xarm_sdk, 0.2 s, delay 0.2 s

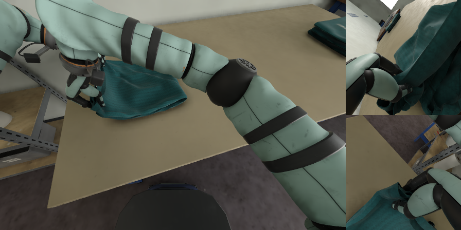R 449 217 80, 5 -17 -98, -27 95 -18, 2, tips 15 33 103, 18 47 105, 4 47 105. L 638 277 72, 12 -20 -97, -26 94 -23, 0, tips 13 -36 103, 17 -47 105, 3 -45 104. Base. Head 0 40. Camera 258 2 360, 49 0 -87, 0 -100 0
right.set_servo_cartesian([449.2, 216.6, 80.1, -169.7, -0.1, -164.1])
right.set_gripper_position(17)
right.move_thumb(14.9, 32.7, 103.4)
right.move_index(17.8, 46.7, 105.3)
right.move_middle(3.9, 47.1, 105.0)
left.set_servo_cartesian([638.4, 276.8, 72.1, -166.6, 3.6, -163.7])
left.set_gripper_position(0)
left.move_thumb(13.0, -36.5, 102.8)
left.move_index(17.5, -47.5, 105.1)
left.move_middle(2.6, -44.8, 103.8)
base.move(0.0, 0.0, 0.0)
head.move(0.0, 40.0)

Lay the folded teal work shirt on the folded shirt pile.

right.set_servo_cartesian([449.4, 216.9, 67.5, -168.6, -0.2, -164.1])
right.set_gripper_position(4)
right.move_thumb(17.8, 63.5, 85.8)
right.move_index(15.8, 22.9, 92.3)
right.move_middle(4.1, 35.5, 98.7)
left.set_servo_cartesian([638.7, 273.9, 49.6, -163.9, 2.7, -163.6])
left.move_thumb(17.8, -65.3, 85.6)
left.move_index(16.5, -24.9, 93.3)
left.move_middle(4.0, -36.2, 98.9)
